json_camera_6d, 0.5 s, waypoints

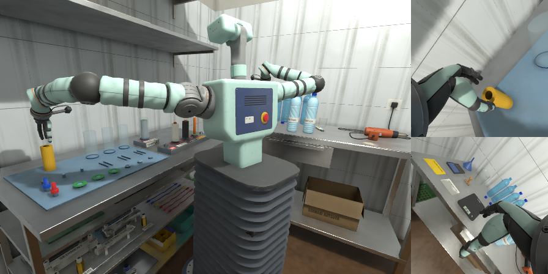R 381 -264 1318, -3 96 27, 37 -24 90, 81, tips 13 -10 103, 18 89 104, 3 90 105. L -669 5 829, -3 96 27, 80 18 -57, 56, tips 13 -5 105, 21 -74 106, 5 -73 106. Base. Camera 393, 3 -96 -26
{"right": {"position": [0.381, -0.264, 1.318], "rotation": [-0.930, -0.126, 0.344, 0.365, -0.239, 0.900], "gripper": 0.081, "thumb": [0.013, -0.010, 0.103], "index": [0.018, 0.089, 0.104], "middle": [0.003, 0.090, 0.105]}, "left": {"position": [-0.669, 0.005, 0.829], "rotation": [0.603, -0.200, 0.772, 0.798, 0.183, -0.575], "gripper": 0.056, "thumb": [0.013, -0.005, 0.105], "index": [0.021, -0.074, 0.106], "middle": [0.005, -0.073, 0.106]}, "base": [0.000, 0.000, 0.000]}

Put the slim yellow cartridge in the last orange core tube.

{"right": {"position": [0.381, -0.264, 1.318], "rotation": [-0.930, -0.125, 0.345, 0.365, -0.239, 0.900], "gripper": 0.081, "thumb": [0.013, -0.010, 0.103], "index": [0.018, 0.089, 0.104], "middle": [0.003, 0.090, 0.105]}, "left": {"position": [-0.675, 0.015, 0.827], "rotation": [0.599, -0.198, 0.776, 0.800, 0.183, -0.571], "gripper": 0.056, "thumb": [0.013, -0.005, 0.105], "index": [0.021, -0.074, 0.106], "middle": [0.005, -0.073, 0.106]}, "base": [0.000, 0.000, 0.000]}
